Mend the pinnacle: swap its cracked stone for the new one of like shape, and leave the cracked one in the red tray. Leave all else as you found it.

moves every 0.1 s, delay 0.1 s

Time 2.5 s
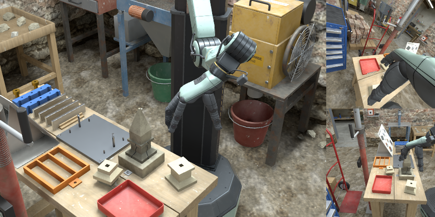C534 R518681505501599485400500495115t519487648i527625649m505626650r484626645e534666594

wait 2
Ri501500500m501500500r500488501
Ri502500500m502500500r500451492
Ri503500500m502500500r502429465
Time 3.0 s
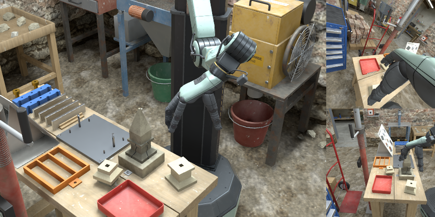C534 R518681505501599485400500495115t519487648i527625649m505626650r484624646e534666594

Rm502500500r503438437
Rr503470443
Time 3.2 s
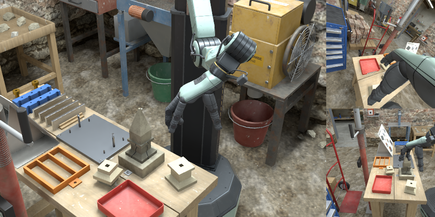C534 R518681505501599485400500495115t519487648i529625649m507626650r483578637e534666594

hold
Rr500500491
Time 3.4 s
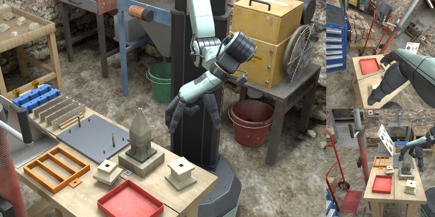C534 R518681505501599485400500495115t519487647i530625649m508626650r487548589e534666594

Ri500499500r500500498
R493501506498498499500t500504501i500494501m500496500
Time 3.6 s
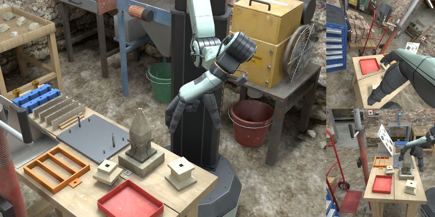C534 R518681505501599485400500495115t519487647i530625649m508626650r486548581e534666594

R482503516496494498500t500505501i500493501m500495500
R473504525494491497500t500504501i500494500m500495500
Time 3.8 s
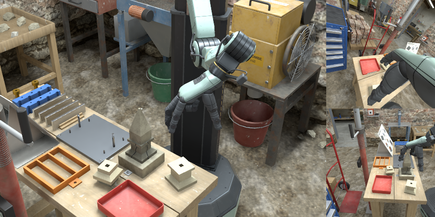C534 R517681506501599484400500493115t519488648i530623650m508625650r486548580e533667595

R467503530492489496500t500505500m500495500
R465503532492488495500t500502500i500501500m500499500
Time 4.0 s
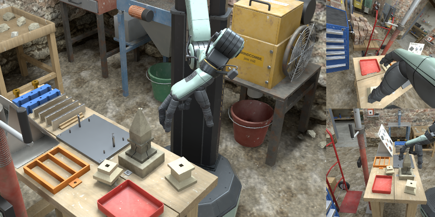C534 R512682511505598480401502487109t520491649i530618650m508621650r486548580e529673602

R462503534491488495500t500511502i500496501m500495500r500500498
R460504536490487495500t500501500i500499500m500498500r500500499
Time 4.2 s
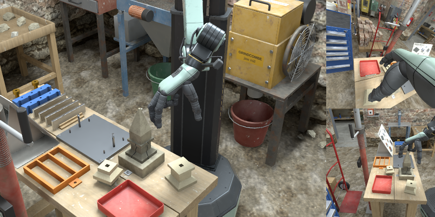C534 R504683518511596474403505477105t520494649i530617650m508619650r486548580e523680611

R461504536491487496500t500505501i500497500m500497500
R463503533491488496500t500496499i501502500m500501500r500500501
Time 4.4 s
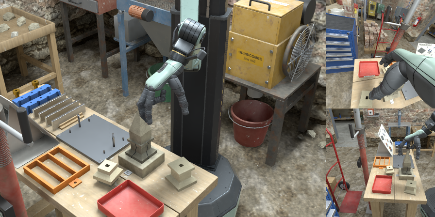C534 R496683525517593468406506467098t520499650i530615650m508617650r486548579e517686622

R466502530492489496500t500498499m501500500
R469503528493490496500i500501500
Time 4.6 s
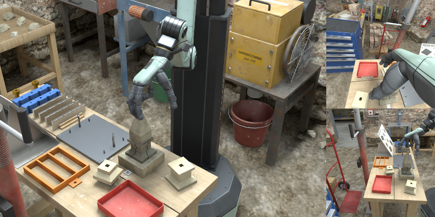C534 R488684533524590464410506457099t520498649i530615650m508616650r486548579e513689632

R470503526493490496500
R471505525492490496500
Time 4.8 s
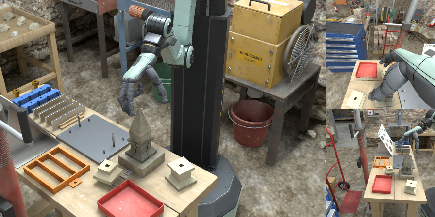C534 R481684539529587461414507450101t520496649i531617650m509617650r486548580e511691640

R472506525492490497500m499500500
R474510524493490496500
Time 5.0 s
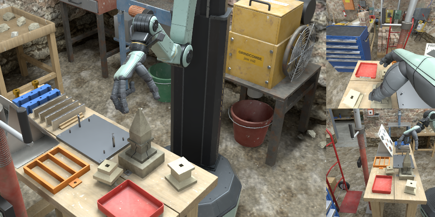C534 R475685544535584459419506442101t520496648i530616650m509617650r486548580e510693646

R477520520492488495500
R480529516490487495500
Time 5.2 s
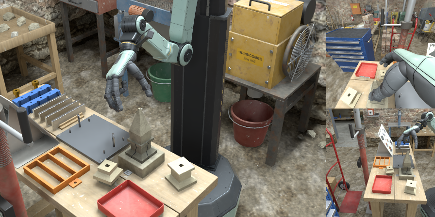C534 R469687550541581457424505436102t520496648i530616650m508617650r486548580e509693651

R487530510492490496500
R495523504494494498500
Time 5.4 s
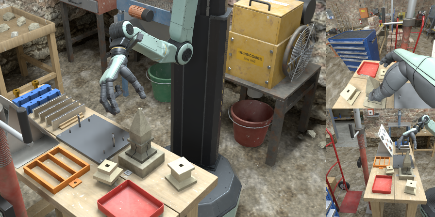C534 R465693553549575456431502428102t520496648i530616650m508617650r486548580e510694654

R500513501497497499500
hold
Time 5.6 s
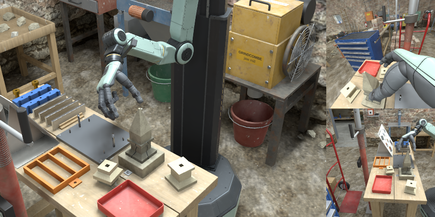C534 R463698554553572455435500424102t520496648i530616650m508617650r486548580e511694656

hold
R501502499t500502500
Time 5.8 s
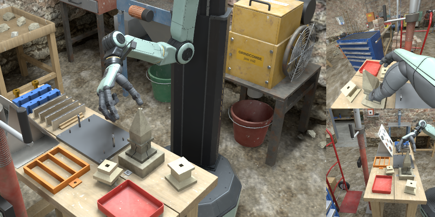C534 R464699555553572455436500424102t520496648i530616650m508617650r486548580e511694656

R506511496t500505500i500497500m500496500
R512522492t500508500i500494500m500493500
